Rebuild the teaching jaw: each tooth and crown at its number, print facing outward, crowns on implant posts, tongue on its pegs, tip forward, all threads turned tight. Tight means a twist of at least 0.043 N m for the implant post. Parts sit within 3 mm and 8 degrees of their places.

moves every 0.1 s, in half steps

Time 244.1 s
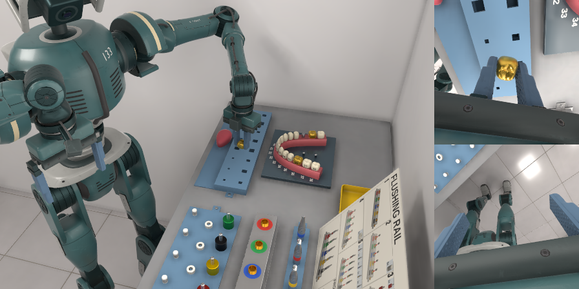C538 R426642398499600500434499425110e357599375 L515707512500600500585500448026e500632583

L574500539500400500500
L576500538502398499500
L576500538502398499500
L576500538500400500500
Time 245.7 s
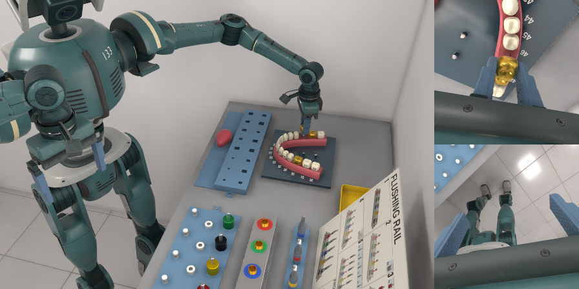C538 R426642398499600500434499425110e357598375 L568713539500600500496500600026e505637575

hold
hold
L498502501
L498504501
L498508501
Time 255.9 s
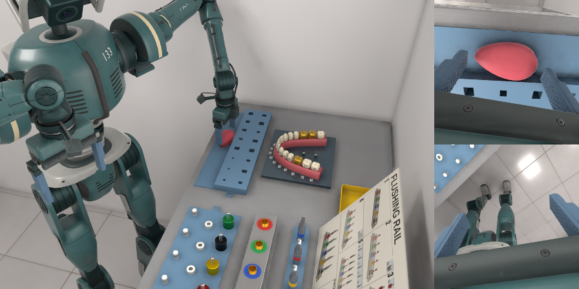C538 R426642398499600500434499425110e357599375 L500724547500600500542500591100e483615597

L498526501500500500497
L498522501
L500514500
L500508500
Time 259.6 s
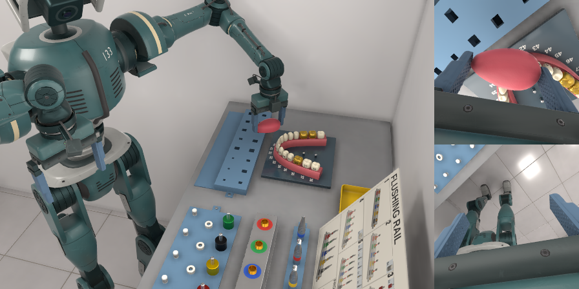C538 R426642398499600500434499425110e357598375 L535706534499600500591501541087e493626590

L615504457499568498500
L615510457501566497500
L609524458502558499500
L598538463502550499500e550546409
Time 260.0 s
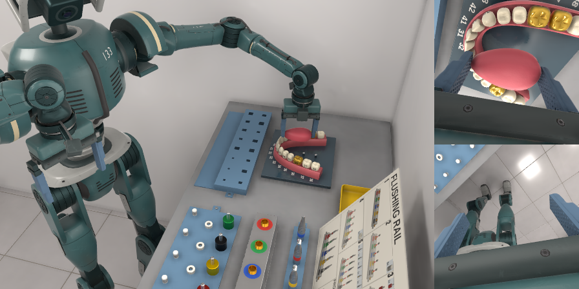C538 R426642398499600500434499425110e357598375 L562709523498600499600502490087e506639574

L573552476501540497500
L546558486501528494500
L521552496502516496500
L507538500
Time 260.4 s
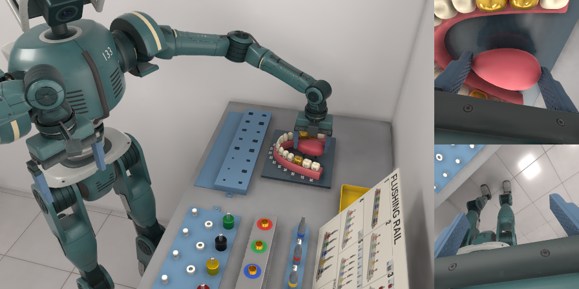C538 R426642398499600500434499425110e357599375 L570720520499600500596501473087e511645562

L501520502
hold
hold
L498500501
L500502500
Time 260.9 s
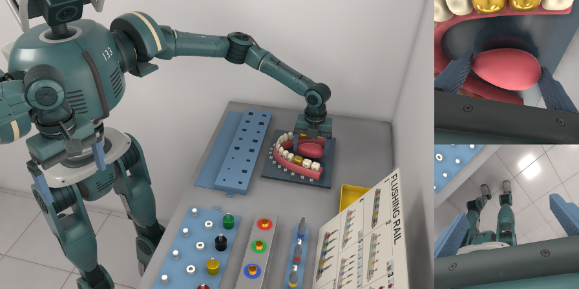C538 R426642398499600500434499425110e357599375 L570722520500600500596500473087e511646561

L500506500
L500508500
L500510500
L500510500
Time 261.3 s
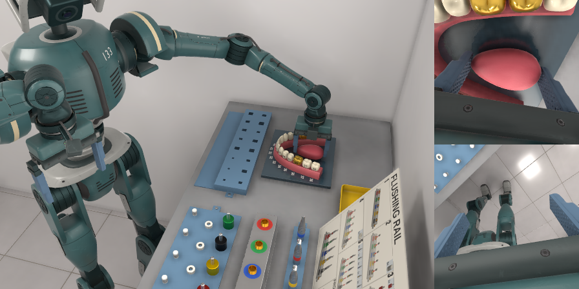C538 R426642398499600500434499425110e357599375 L570723520500600500596500473087e511647561

L500512500
L500512500
L500512500
L500508500
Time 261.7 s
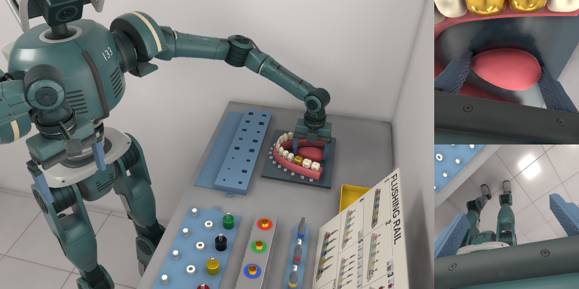C538 R426642398499600500434499425110e357599375 L570726520500600500596500473087e511648560

L500504500
hold
hold
L500500500
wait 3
L500500500500500500510
L500500500500500500509
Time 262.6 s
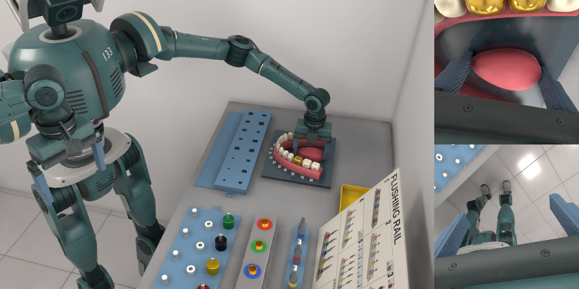C538 R426642398499600500434499425110e357599375 L570726520500600500596500473088e511648560

hold
hold
hold
hold
L500484500
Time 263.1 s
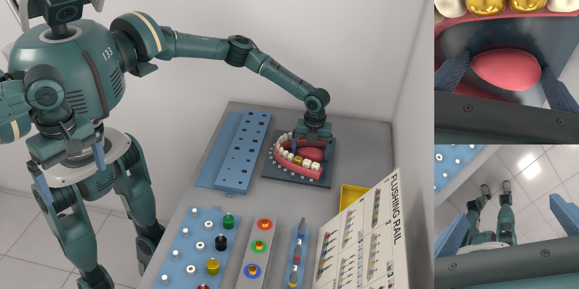C538 R426642398499600500434499425110e357599375 L570726520500600501596500473096e511648560

L500462500
L500432500498496501500
L496408501497488499507
L482398505493466500500
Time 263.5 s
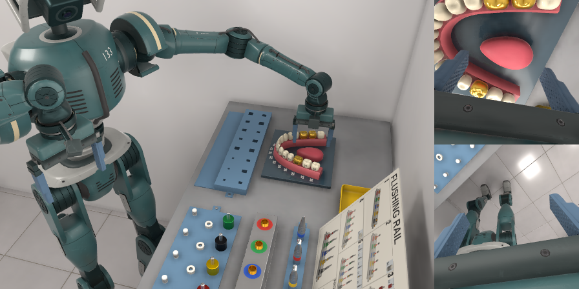C538 R426642398499600500434499425110e357599375 L570710520501600499598499479102e510643564

L464404507489442502511
L450426512487430502500
L440448514487428499500
L435468517486426497500
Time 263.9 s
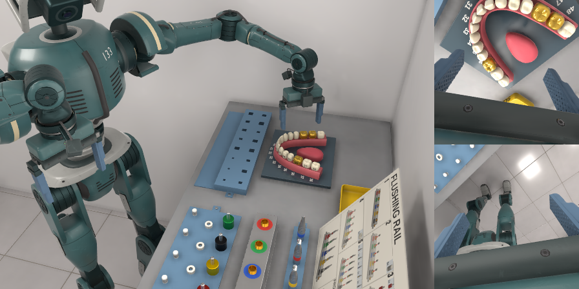C538 R426642398499600500434499425110e357599375 L558695523504599491595499530108e504635578

L435478517486426497500
L433484518488428496500
L431488519488428493500
L430492521490430492500
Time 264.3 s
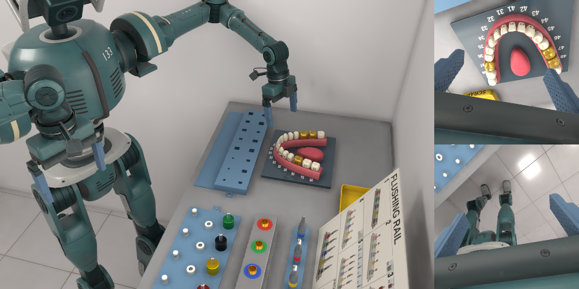C538 R426642398499600500434499425110e357599375 L544692527515598487566499575108e492624591

L430492521492434491500e446458538
L434492520494444492500e454472528
L440492518496454493500e460474522
L452494515498468497500
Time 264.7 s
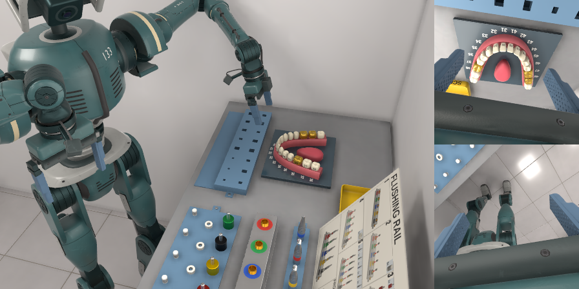C538 R426642398499600500434499425110e357598375 L530690531526596491533500594108e482616598

L467498512499480498500
L483498507
L494500502
hold
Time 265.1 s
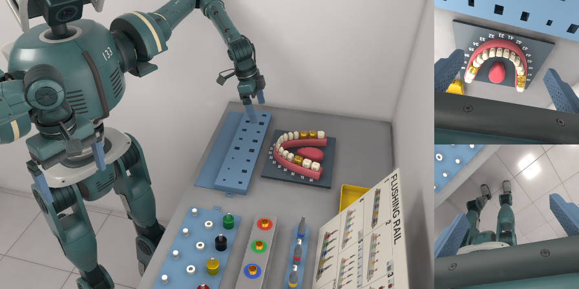C538 R426642398499600500434499425110e357599375 L527690532527596493527500596108e479614600

hold
hold
hold
hold
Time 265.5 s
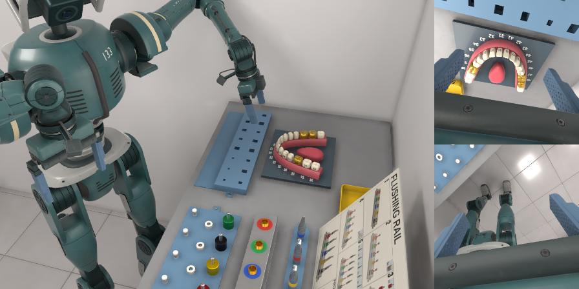C538 R426642398499600500434499425110e357599375 L527690532527596493528500596108e479614599

hold
hold
hold
hold
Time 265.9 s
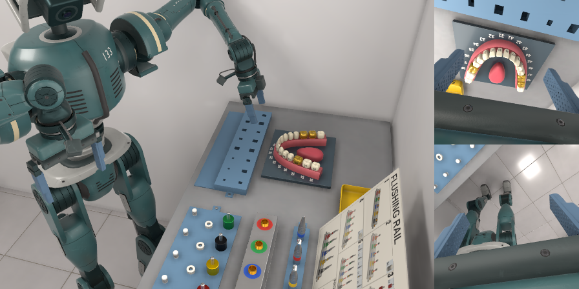C538 R426642398499600500434499425110e357599375 L527690532527596493528500596108e479614599

done
